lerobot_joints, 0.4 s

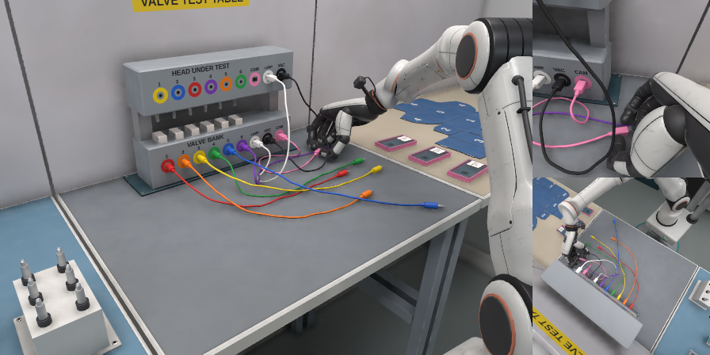R joints 30 38 77 36 61 -62, 753 -186 852, 3 49 -87, 100 -6 0, 10, tips 24 44 155, 25 89 156, 9 61 105, -14 57 94, -30 55 84. Torso joints 357. Base. Camera -83 460 1312, 77 -45 -45, -50 -87 1
{"j1.pos": 30.3, "j2.pos": 37.7, "j3.pos": 76.6, "j4.pos": 35.6, "j5.pos": 61.1, "j6.pos": -61.8, "grip.pos": 7, "thumb_x.pos": 24.2, "thumb_y.pos": 44.3, "thumb_z.pos": 154.9, "index_x.pos": 24.7, "index_y.pos": 89.3, "index_z.pos": 156.5, "middle_x.pos": 8.9, "middle_y.pos": 61.3, "middle_z.pos": 105.0, "ring_x.pos": -14.1, "ring_y.pos": 57.1, "ring_z.pos": 93.6, "little_x.pos": -30.1, "little_y.pos": 55.1, "little_z.pos": 84.4, "t1.pos": 357.4, "forward.pos": 0.0, "left.pos": 0.0, "turn_left.pos": 0.0}

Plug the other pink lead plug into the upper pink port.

{"j1.pos": 30.4, "j2.pos": 38.3, "j3.pos": 77.0, "j4.pos": 36.3, "j5.pos": 60.6, "j6.pos": -62.4, "grip.pos": 1, "thumb_x.pos": 24.2, "thumb_y.pos": 49.4, "thumb_z.pos": 154.9, "index_x.pos": 26.0, "index_y.pos": 81.7, "index_z.pos": 156.7, "middle_x.pos": 8.8, "middle_y.pos": 61.2, "middle_z.pos": 104.6, "ring_x.pos": -14.2, "ring_y.pos": 56.9, "ring_z.pos": 93.9, "little_x.pos": -29.7, "little_y.pos": 55.0, "little_z.pos": 84.5, "t1.pos": 357.0, "forward.pos": 0.1, "left.pos": 0.0, "turn_left.pos": 0.0}
